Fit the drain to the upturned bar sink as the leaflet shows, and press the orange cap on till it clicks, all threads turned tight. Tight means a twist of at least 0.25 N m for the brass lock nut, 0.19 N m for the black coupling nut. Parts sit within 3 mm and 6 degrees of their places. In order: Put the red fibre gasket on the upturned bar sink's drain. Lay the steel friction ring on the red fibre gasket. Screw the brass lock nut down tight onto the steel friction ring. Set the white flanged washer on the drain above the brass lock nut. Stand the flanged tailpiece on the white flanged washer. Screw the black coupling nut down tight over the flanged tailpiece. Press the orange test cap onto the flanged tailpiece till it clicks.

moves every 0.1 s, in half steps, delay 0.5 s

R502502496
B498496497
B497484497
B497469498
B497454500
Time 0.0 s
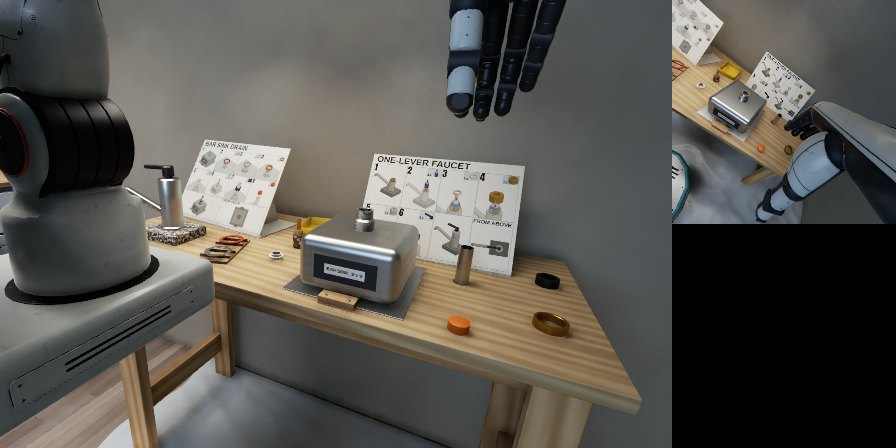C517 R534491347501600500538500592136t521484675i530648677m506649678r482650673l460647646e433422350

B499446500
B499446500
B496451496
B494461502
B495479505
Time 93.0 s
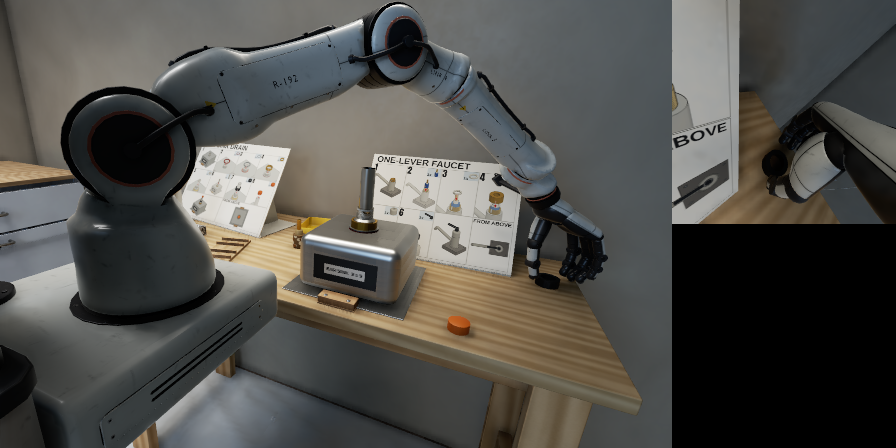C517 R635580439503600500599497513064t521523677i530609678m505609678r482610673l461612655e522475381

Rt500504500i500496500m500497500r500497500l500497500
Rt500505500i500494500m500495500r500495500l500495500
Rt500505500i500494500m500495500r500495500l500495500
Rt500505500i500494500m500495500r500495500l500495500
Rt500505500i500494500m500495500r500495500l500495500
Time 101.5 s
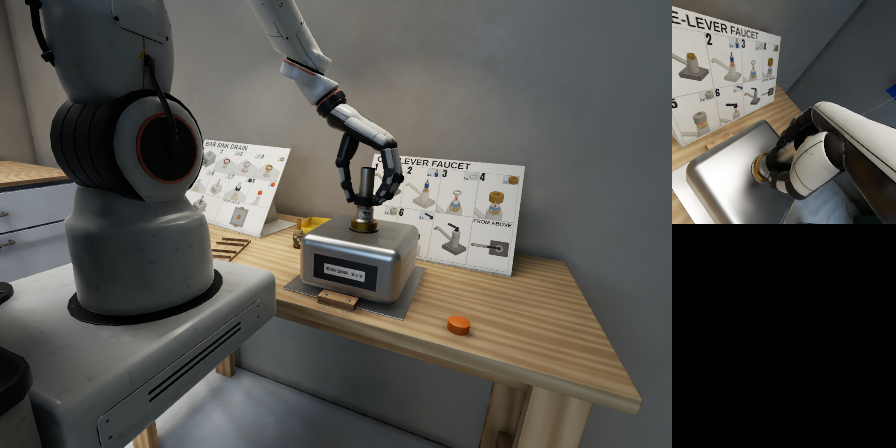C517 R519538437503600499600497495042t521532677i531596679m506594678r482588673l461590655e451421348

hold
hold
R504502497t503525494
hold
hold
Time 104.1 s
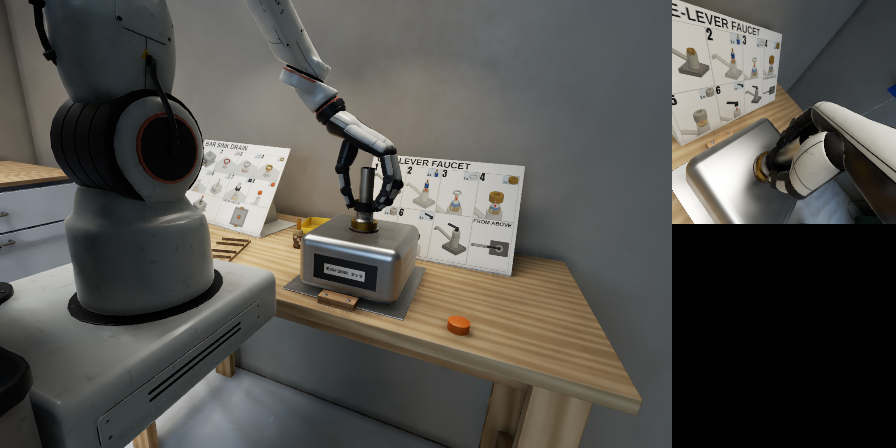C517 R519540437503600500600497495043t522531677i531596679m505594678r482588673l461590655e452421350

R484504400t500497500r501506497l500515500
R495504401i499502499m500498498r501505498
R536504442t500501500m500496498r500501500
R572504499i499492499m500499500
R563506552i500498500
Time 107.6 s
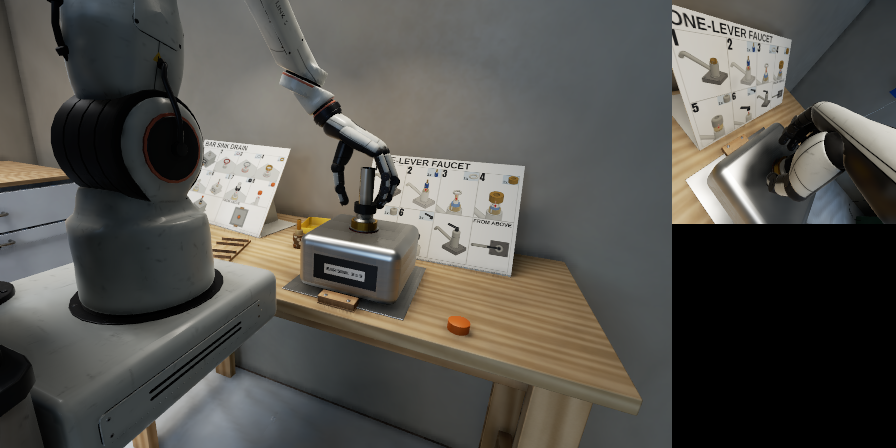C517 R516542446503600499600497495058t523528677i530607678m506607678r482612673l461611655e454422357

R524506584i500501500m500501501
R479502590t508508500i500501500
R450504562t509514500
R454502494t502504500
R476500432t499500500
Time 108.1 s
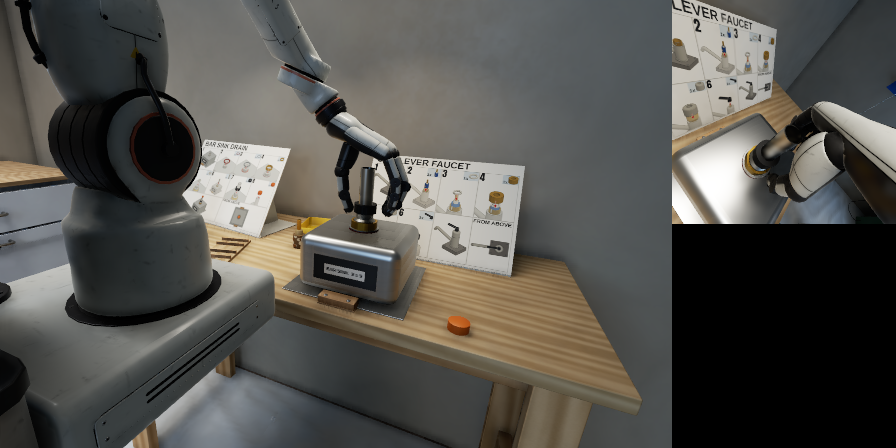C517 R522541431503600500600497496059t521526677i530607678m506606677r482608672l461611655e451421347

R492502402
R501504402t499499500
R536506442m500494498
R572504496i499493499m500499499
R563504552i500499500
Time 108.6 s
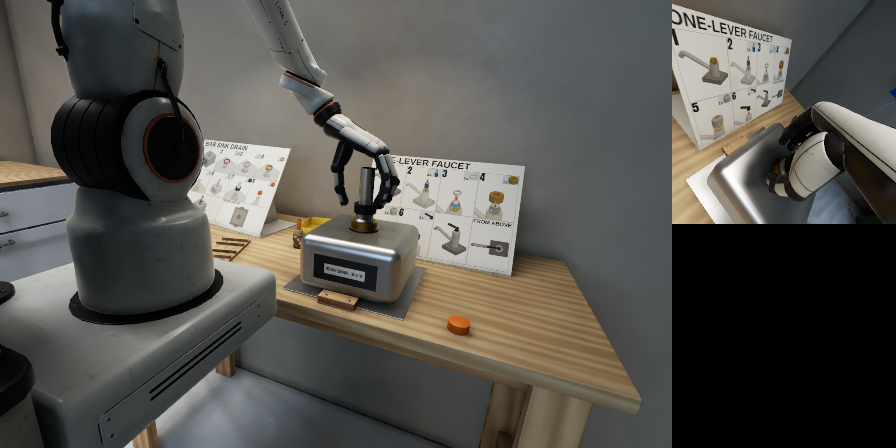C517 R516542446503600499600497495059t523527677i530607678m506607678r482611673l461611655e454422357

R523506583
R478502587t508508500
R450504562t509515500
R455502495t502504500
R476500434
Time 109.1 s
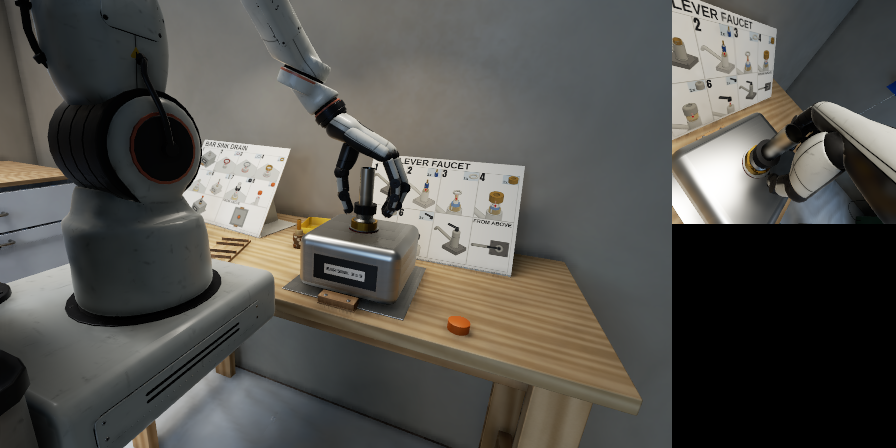C517 R522542431503600500600497496059t521526677i530607678m506606677r482608673l461611655e451421347

R492502402t499498500
R501504402
R536506442t499499500m500494499
R572504496i499493499m500499500
R564504551i500499500
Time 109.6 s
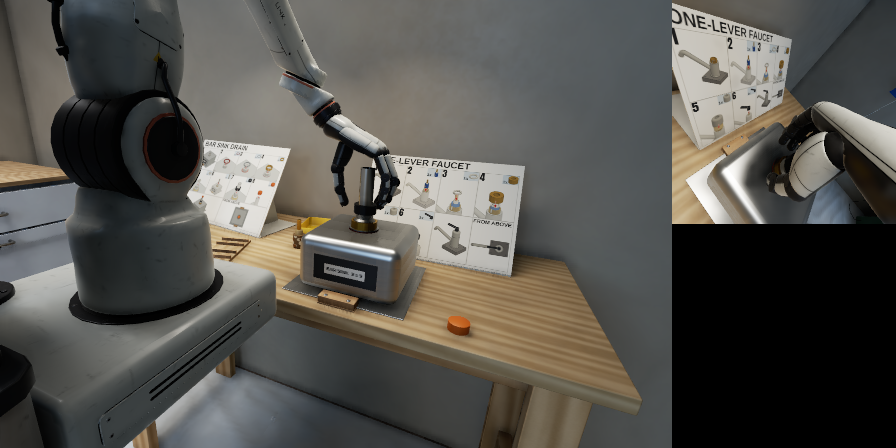C517 R517542446503600499600497495058t523527677i530607678m506607677r482611673l461611655e454422357

R523506583
R477502589t508508500
R451504565t509515500m500501500
R455502495t502504500
R476500432
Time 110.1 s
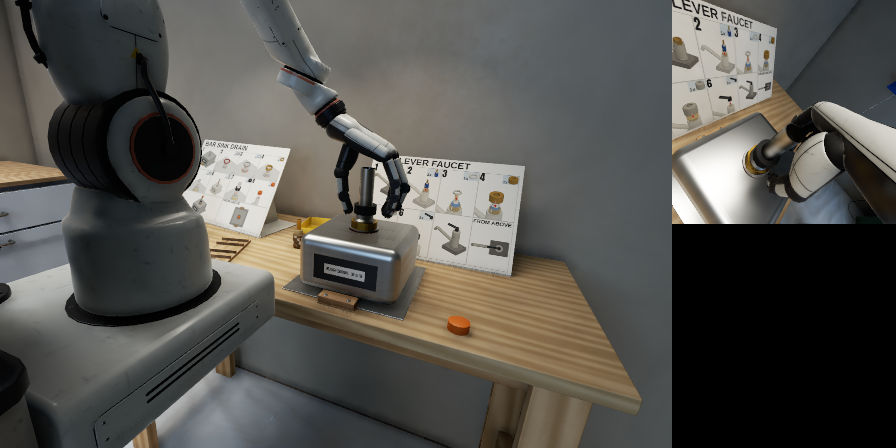C517 R522542431503600500600497496060t521526677i530607678m506606677r482608673l461611655e451421347

R491502399t499498500
R501504402m499493499
R536504442t499499500m500494499
R571504489i499493499m500499500
R562504507i500498500
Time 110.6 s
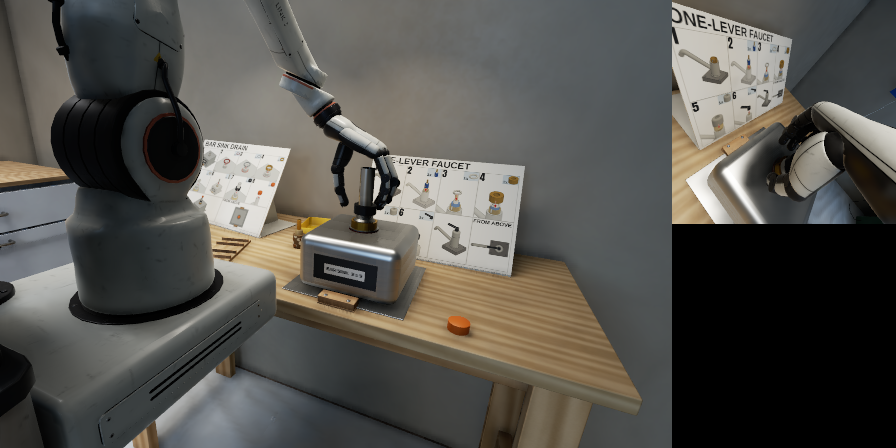C517 R517542446503600499600497495058t523527677i530607678m506607678r482611673l461611655e454422358

Ri499500500
Ri500501500
R506502496t502505500
R507504504t503505500
R508504542t503506500
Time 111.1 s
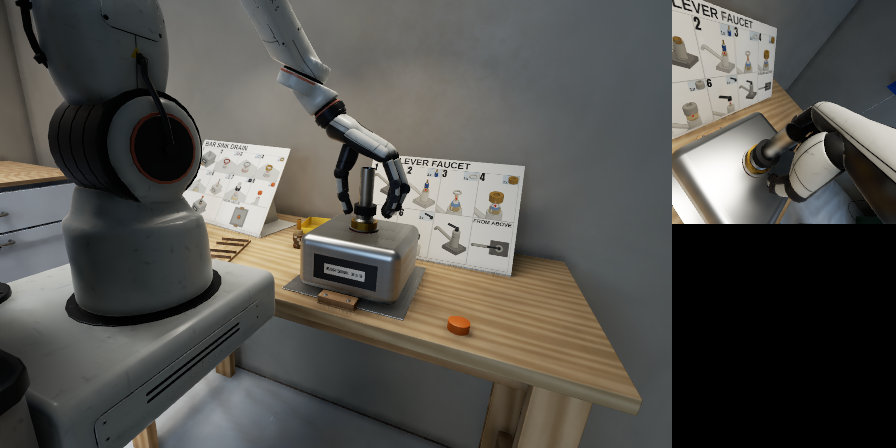C517 R522542430503600500600497496060t522526677i530607678m506606677r482608673l461611655e451421347

R504502581t504507500
R479502590t510511500
R453504566t510518499
R453502496502500501500t502505499
R476500434t498498500
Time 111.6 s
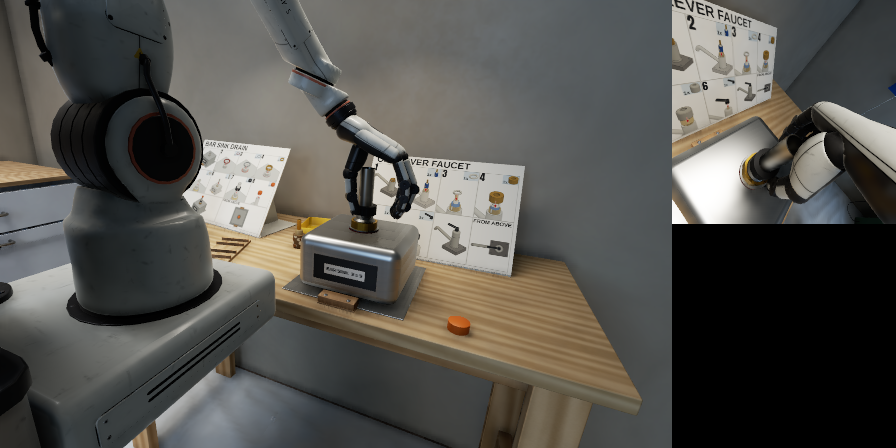C517 R524542431503600499600497495064t519522677i530607678m506607678r482608673l461611655e452421349

R492500402t497495500
R501502402
R536504442t499498500m500495499
R572504496i499493500m500499500
R563504552i500498500
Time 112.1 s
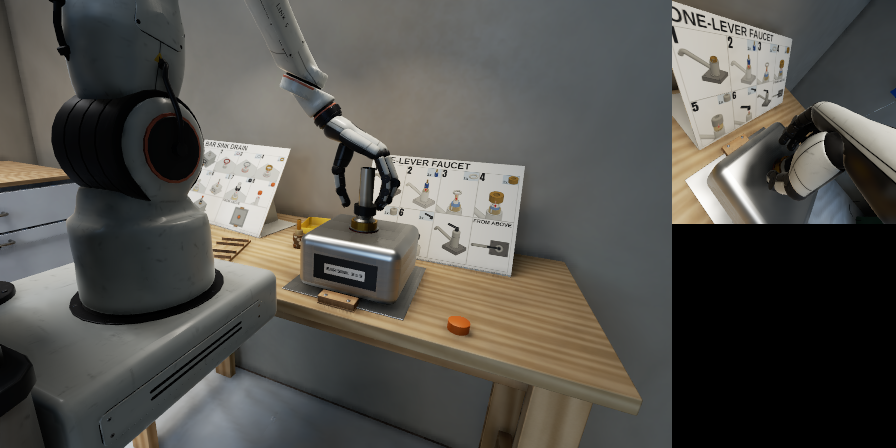C517 R517543446503600499600497495055t524531676i530607678m506607678r482611673l461611655e454422357

R523506583i501500500m500501500
R478502587t509509501i500501500
R450502562t509515500
R455502495t502505500
R476500432t499500500
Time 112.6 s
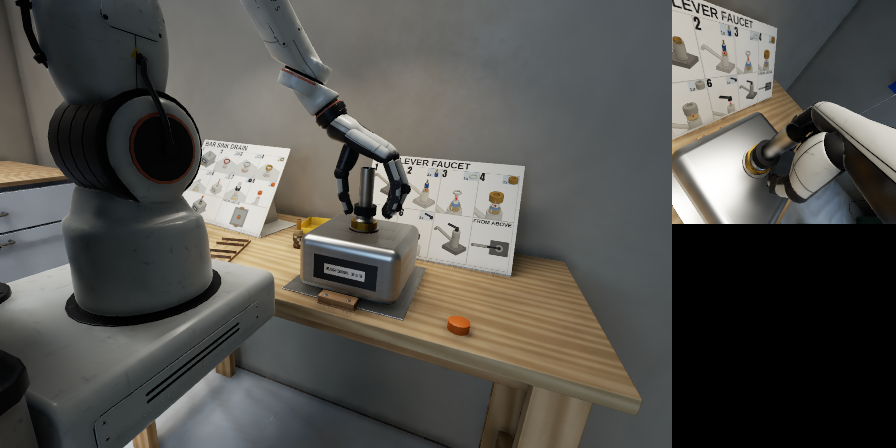C517 R522542431503600501600497496060t521526676i530607678m506606678r482608673l461611655e451421347

R492502402
R501504402m499494499
R537504440t500499500m500494499
R572502496i499493499m500499500
R564504551i500498500
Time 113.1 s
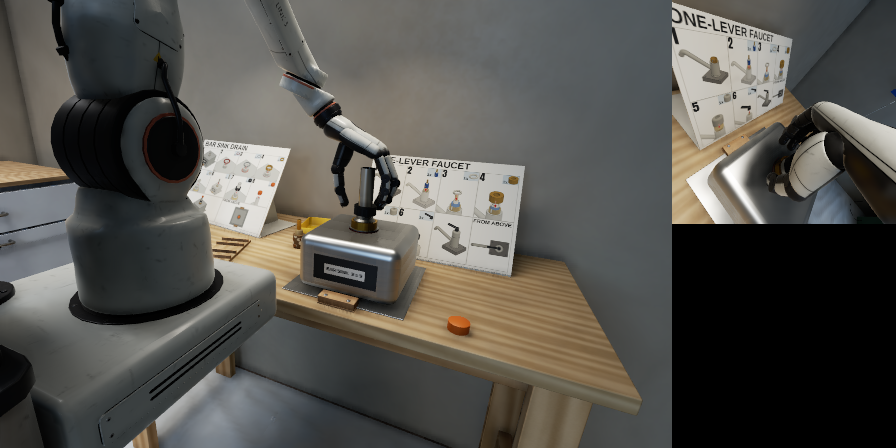C517 R517543446503600499600497496059t523527676i530607678m506607678r482611673l461611655e454422357

R523506582i501500500
R477502589t508508500i500501500
R450500567t513515500
R455502495t503506500
R478500433t500501500
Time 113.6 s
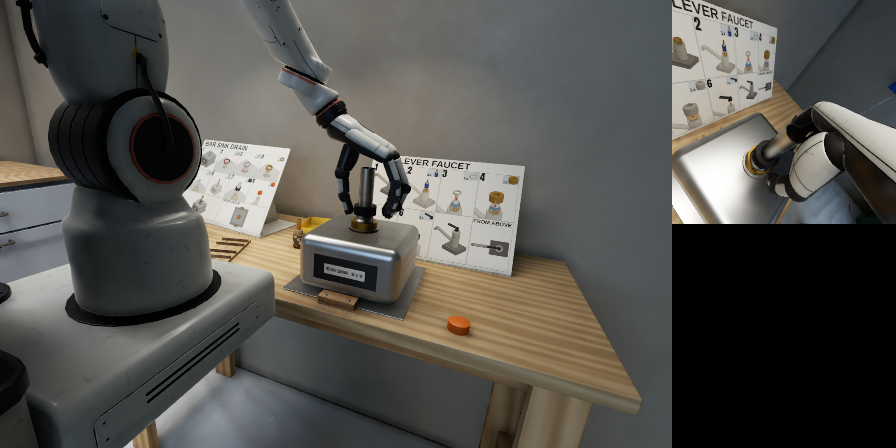C517 R522542431503600501600497496060t521526677i530607678m506606677r482608673l461611655e451421347

R492500402t498499500
R501504402t499498500
R535504439m500494499
R572504494i500493500m500499500
R564504551i500498500
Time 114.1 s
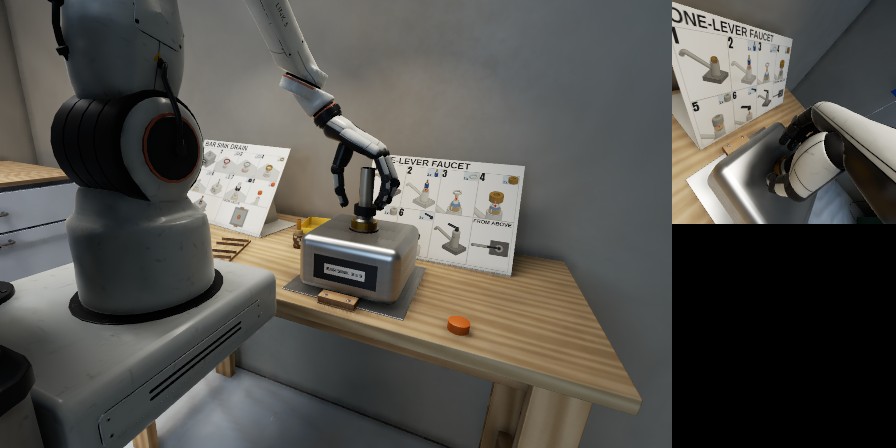C517 R517543446503600499600497496058t523527676i530607678m506607678r482611673l461611655e454422357

R526506576i501500500
R487502543t509508501i500501500
R471500492t513515500
R477500470t506511499
Rt502504500
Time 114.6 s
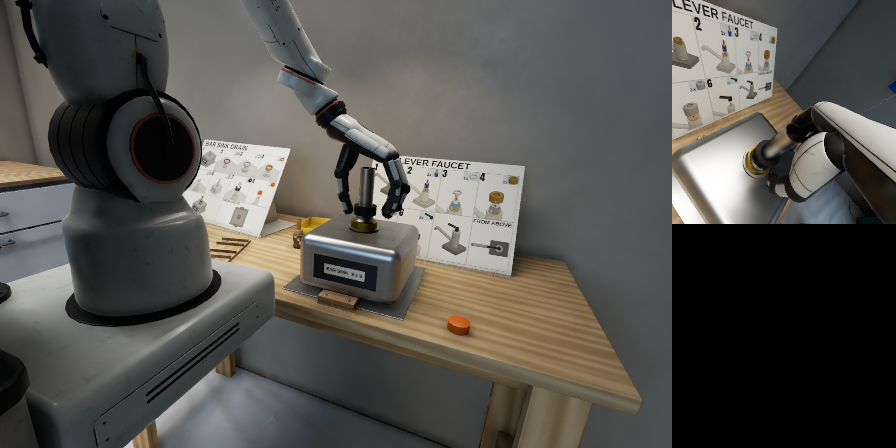C517 R522542431503600501600497496060t522526676i530607678m506606678r482608673l461611655e451421347

Rt499499500
Rt497497500
Rt498501500i500497500m500497500r500497500l500498500
Rt499504500i500495500m500495500r500495500l500495500
R502502496i500495500m500495500r500495500
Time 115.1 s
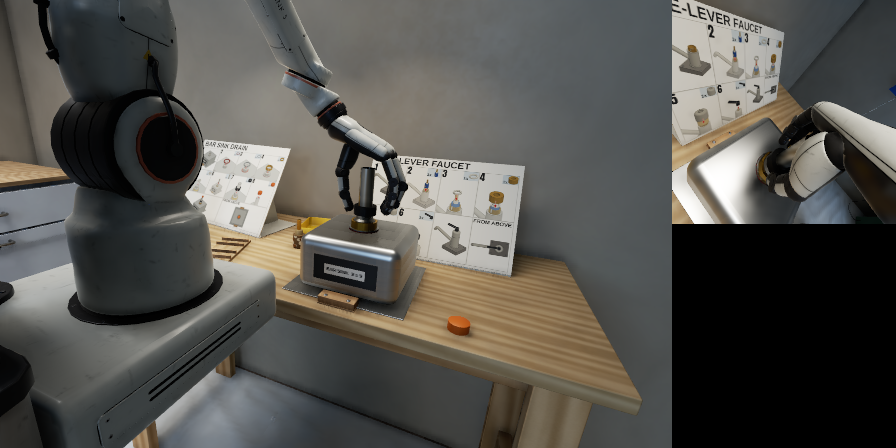C517 R520542437503600500600497495058t524528676i530607678m506607678r482608673l461611655e453421352

Rt499499500i500495500m500495500r500495500l500495500
Ri500495500m500495500r500495500l500495500
Ri500495500m500495500r500495500l500495500
Rt500499500i500495500m500495500r500495500l500495500
Ri500501500m500495500r500495500l500495500
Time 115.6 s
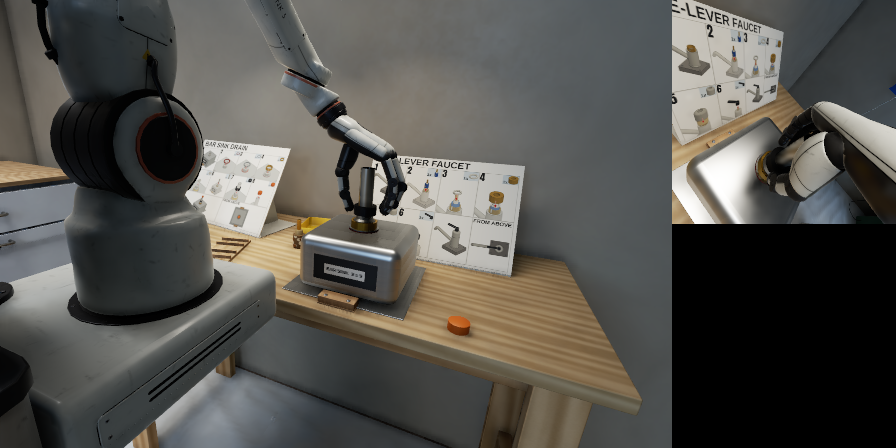C517 R520543437503600500600497495054t522529676i530604678m506604678r482605673l461608655e453421351

Rt500504500i500498500m500499500r500495500l500494500
Rt501514498i500493498m500498498
Rt502525495i499487497m500495498
Rt503531492i499483495m500491497
R505502496500502500500
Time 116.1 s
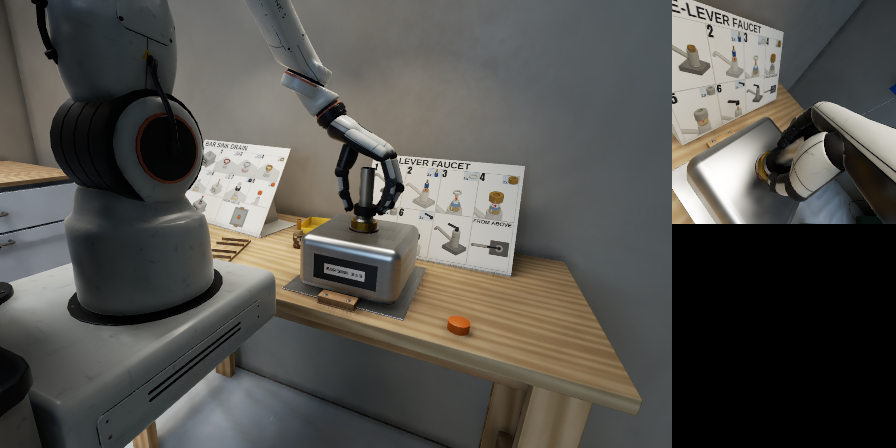C517 R520543437503600500600497495048t521528676i530598678m506596678r482597673l461600655e453421351

R505500496500510500500t503531492i499480495m501489497r500498500l500498500
R505500496500518500500
R505502496499522502500
R505502496499524502500
R505502496500526500500
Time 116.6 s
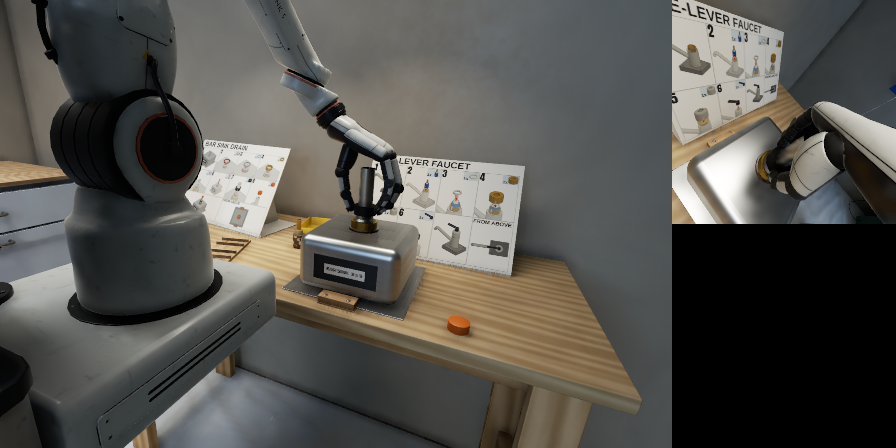C517 R519543437503600500600497495043t521532676i530597678m505596678r482592673l461594655e453421351

R505502496500524500500t507532492i499482495
R505502496499518502500
R505502496499512502500t509532492
R505502496500508500500
R505502496500508500500
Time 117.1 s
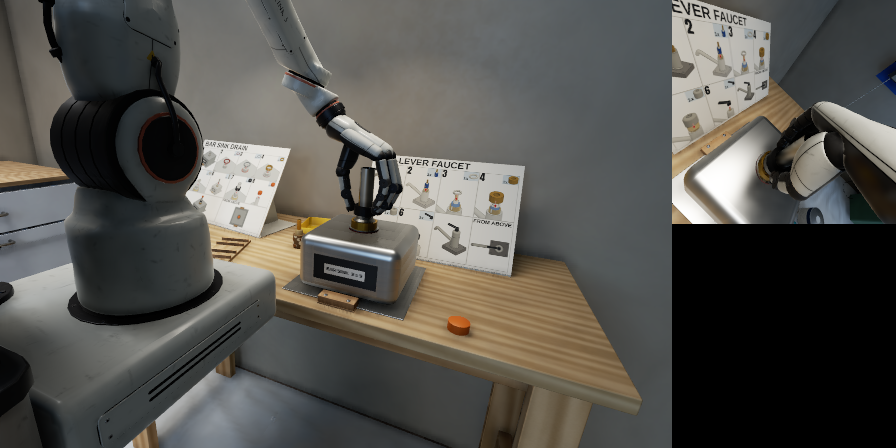C517 R520543437503600500598497481042t518532676i530596678m506596678r482590673l461593655e454422355

R505502496499510502500t511532492
R505502496499510502500
R505502496500510500500
R505502496500510500500
R505502496500510500500
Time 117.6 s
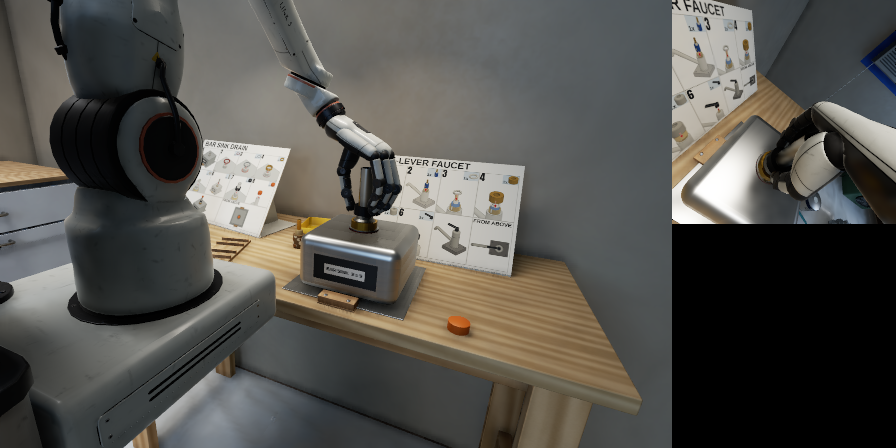C517 R520543437503600499594497467042t517532676i531596678m506596678r482590673l461593655e456422359

R505502496500510500500t511532491m500489496
R505502496500510500500
R500500496500498500500
hold
Rt512531492i497480495
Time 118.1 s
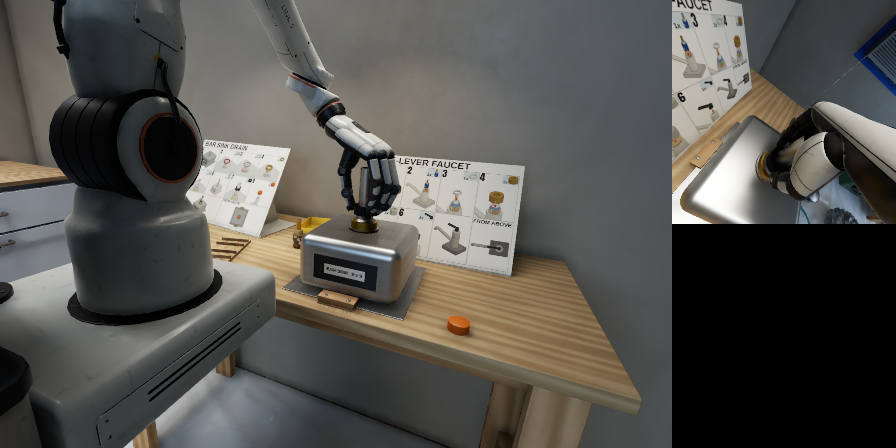C517 R519543437503600499592497460042t518532676i531596678m506596678r482590673l461593655e457423361

hold
hold
Rt507519496i499488497m500494498
Rt501503500i500498500m500499500
Rt500499500i500501500m500501500r500501500l500501500
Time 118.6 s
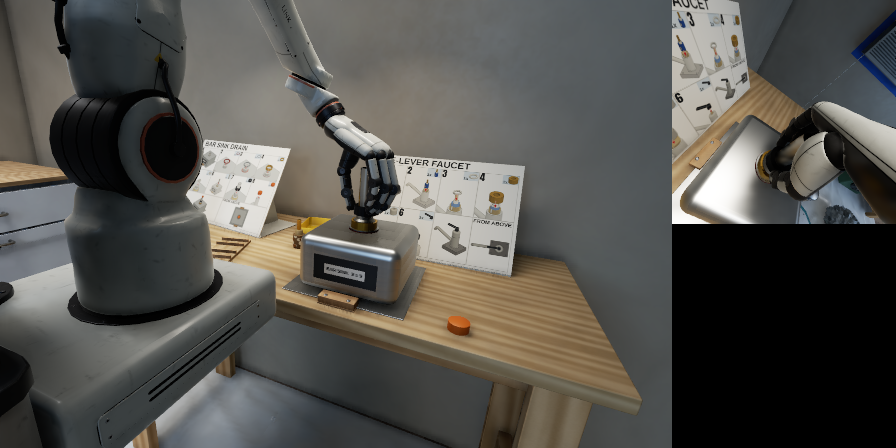C517 R519543437503600499591497459042t520533676i531597678m505595678r482590673l461593655e456423361

Rt500499500i500501500m500502500r500502500l500502500
Rt500499500i500502500m500502500r500503500l500503500
R504498497t500498500m500502500r500503500l500503500
R504490497t501494500i500508499m500508500r500510500l500510500
R504478497i499507499m500508500r500514500l500514500
R504456497500498500500t501498500
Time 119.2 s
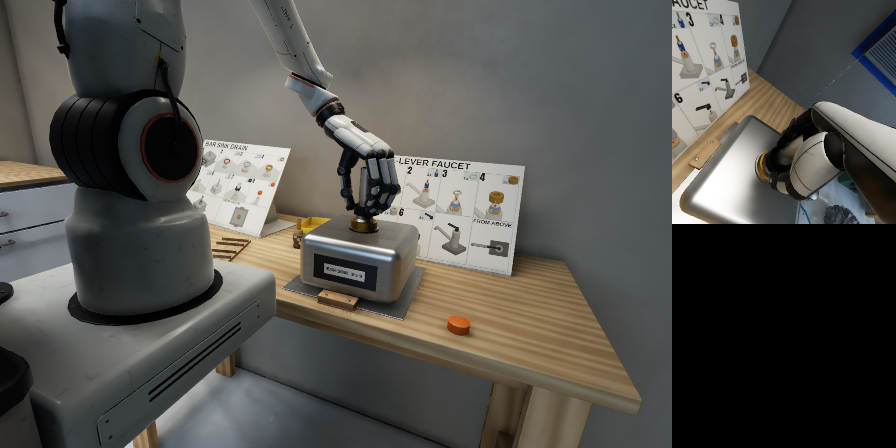C517 R519542437503600499591497459046t519531676i531599679m505597678r482590673l461593655e456423361

R504432497500496500500t501501500i499501500
R504408497502496501500i500499500
R505396496499496502500i500499500
R507396486
R512412472
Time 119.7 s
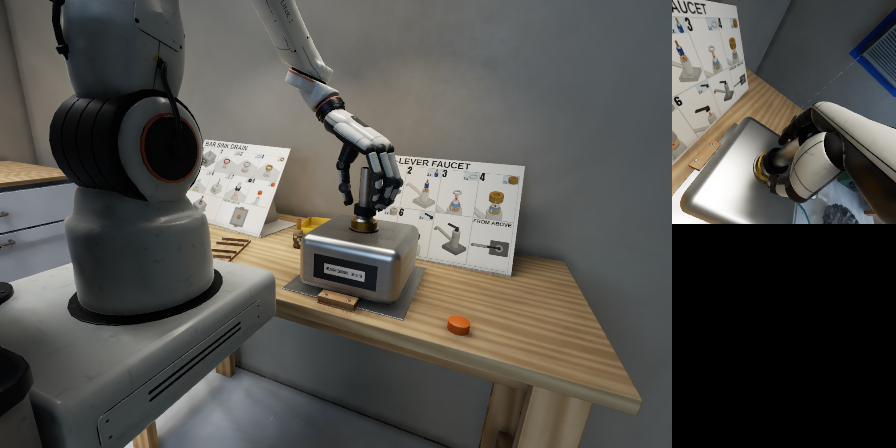C517 R519539437503600499591497458059t520525676i530607678m505605678r482604673l461607655e456422360

R517442450
R525476430
R537512411
R548538401
R557560406
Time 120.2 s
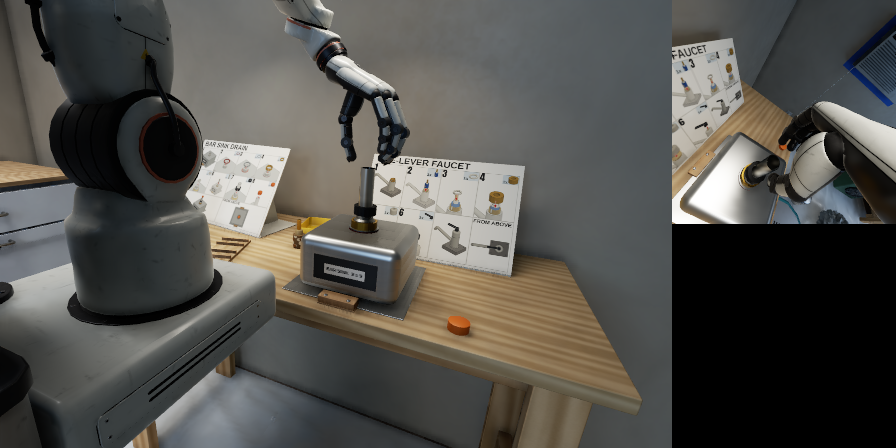C517 R519512435503600499592497461058t521527676i530606678m505606678r482607673l461609655e451421348

R563574411
R569584423
R573590432
R576596440
R576598449
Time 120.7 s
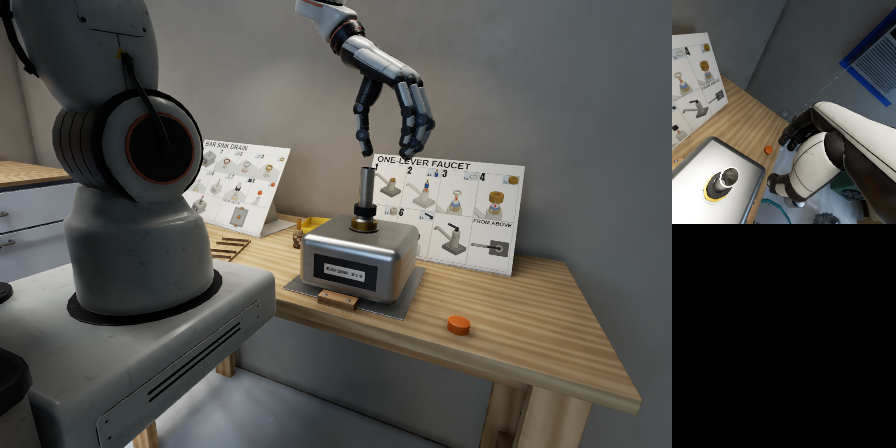C517 R527511414502600500592498462058t521527676i530606678m505606678r482607673l461609655e443421335

R575596458499500497500
R572594465
R557584475
R541568485
R524550492
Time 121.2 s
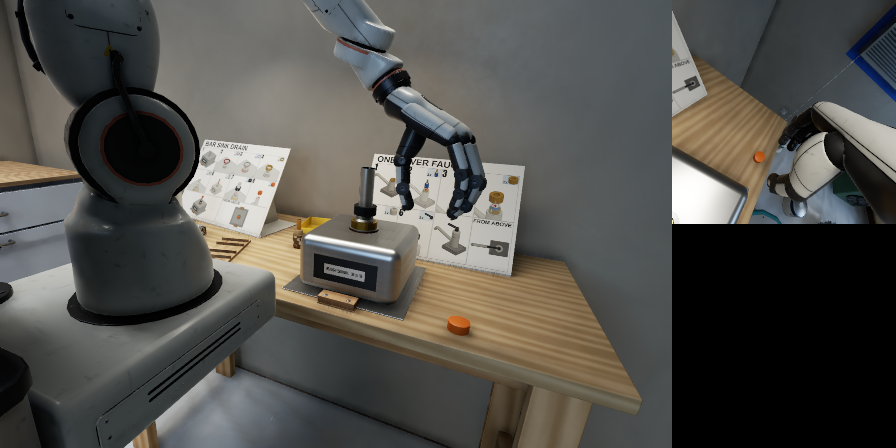C517 R546534396502600499592498462058t521527676i530606678m505606678r482607673l461609655e446421341

R512534495
R505520498
hold
hold
hold
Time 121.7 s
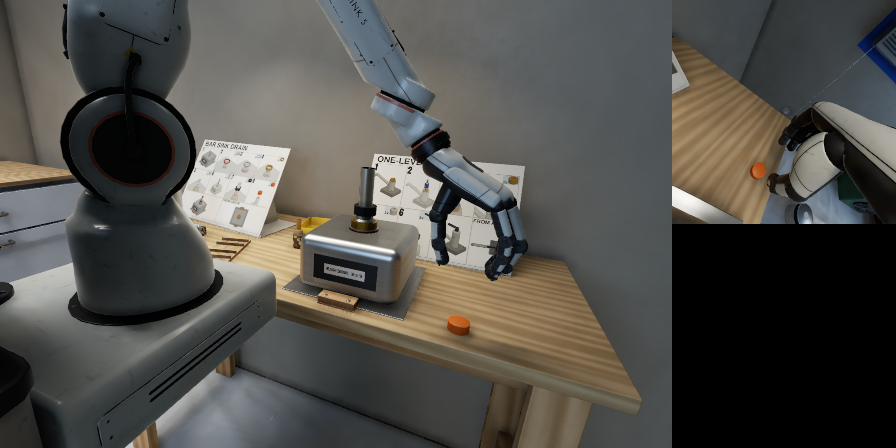C517 R561555388502600499592498462058t521527676i530606678m505606678r482607673l461609655e466423353

hold
hold
hold
R503504499
hold
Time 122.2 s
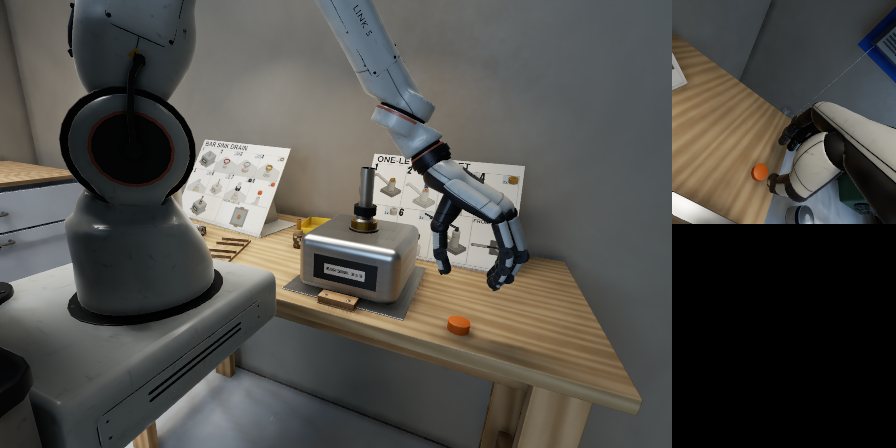C517 R562558388503600499592497462058t521527676i530606678m505606678r482607673l461609655e469424355

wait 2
R503510499
R503522499
R502540496
R502556496
R502572496
R504578497
R504568497
R503554499
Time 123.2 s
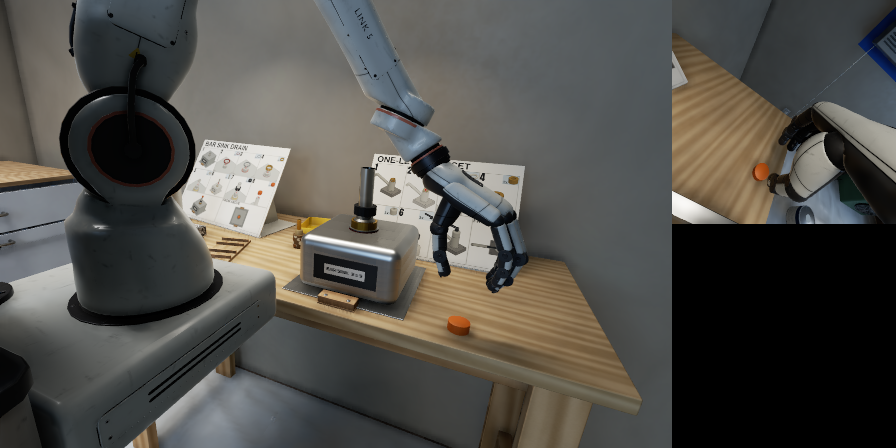C517 R562560388503600499592497462058t521527676i530606678m505606678r482607673l461609655e471424356

R501538498
R501526498
R501514498
hold
hold
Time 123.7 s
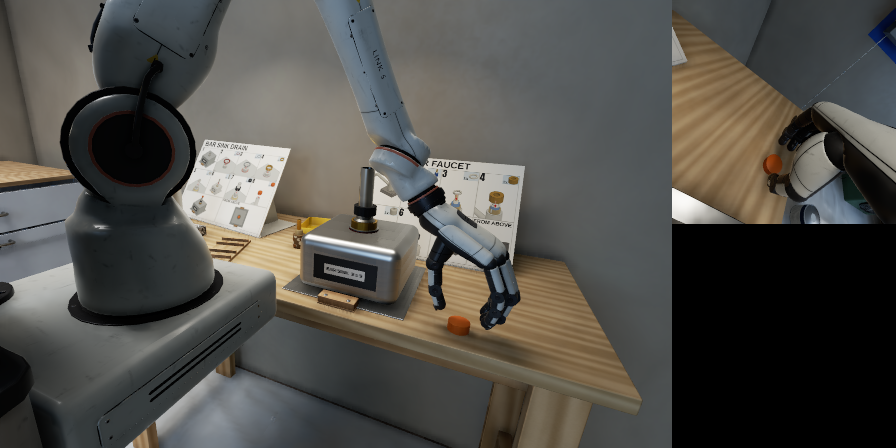C517 R562577388502600499592497462058t521527676i530606678m505606678r482607673l461609655e483430363

Rt500503500i500497500m501496499r500497500l500498500
Rt500505500i500494500m501494499r500495500l500495500
Rr500495500
Rt500504500i500494500m500496500r500495500l500495500
Rt500503500i500494500m500496500r500495500l500495500
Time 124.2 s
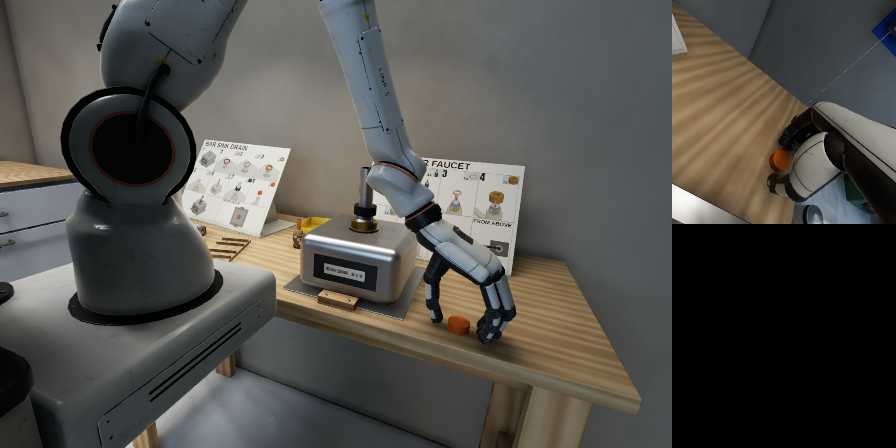C517 R562583388503600499592497462058t521527676i530606678m505606678r482607673l461609655e487432366

Rt500504500i500494500m500496500r500495500l500495500
Rt500504500i500494500m500496500r500495500l500495500
Rt500504500i500494500m500496500r500495500l500495500
Rt500504500i500494500m500496500r500495500l500495500
Rt500499500i500499499m500496500r500495500l500495500
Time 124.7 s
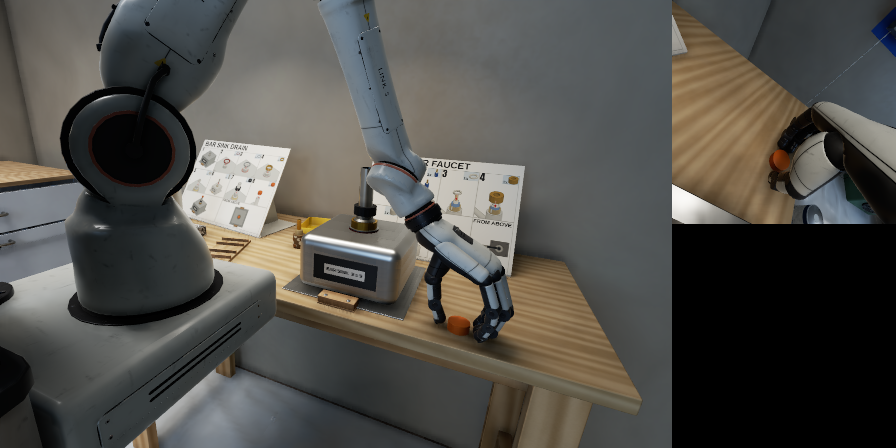C517 R562583388503600499592497462045t521532676i530598678m506599678r482600673l461603655e487432366

Rt500499500i500500499m500496500r500495500l500495500
Rm500496501r500495500l500494500
Rm500496500r500495500l500494500
Rt501507499i500498500m500500499r500499500l500499500
Rt501516496i499494498m500499498
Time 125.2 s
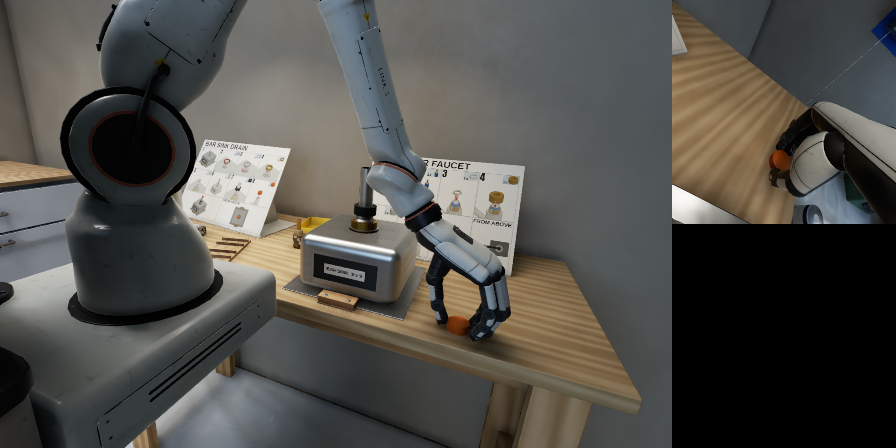C517 R562583388503600499592497462034t521536677i530591679m506593678r482591673l461595655e487432366

Rt501517496i499493498m500498498
R504502497t501517496i499491497m500495498
R504494497t501516496i500489497m500493498
R503482499t501517496
R503462499
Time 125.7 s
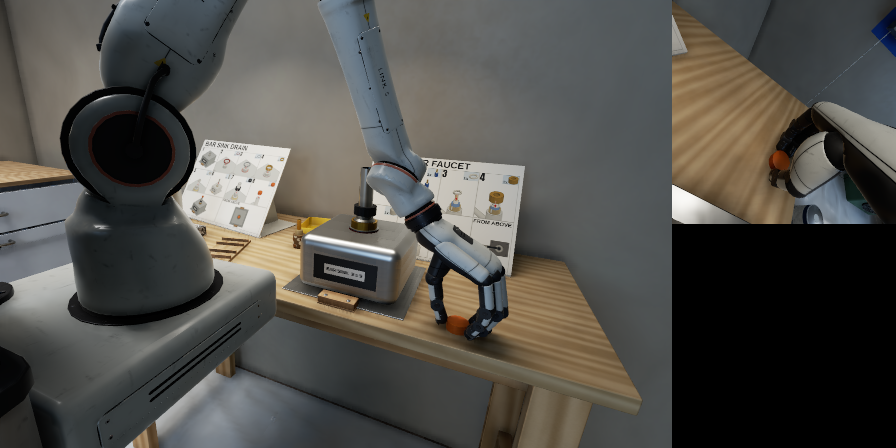C517 R562583388503600499592497462033t521536677i530591678m506590678r482585673l461588655e487432366

R502442501i499489497
R496420507t501518496
R490402515499496502500t501521494i499487496m500493497
R480392526499494502500t502523494i499486496m501492497
R473390536501492503500t502524493i499485496m501491497
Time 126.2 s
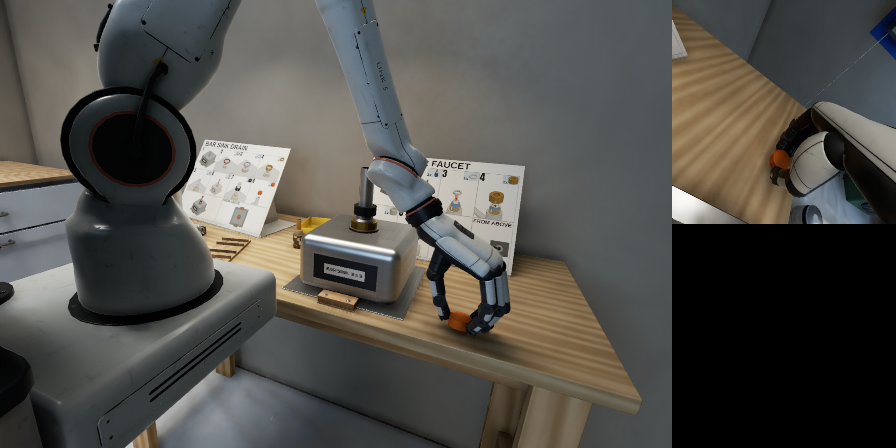C517 R562579388503600499592497462031t521539676i530591678m506590678r482586673l461589655e485431365

R465394543501490503500
R460396547501488503500
R455402553500488504500
R452406559500488504500
R449410564500486504500
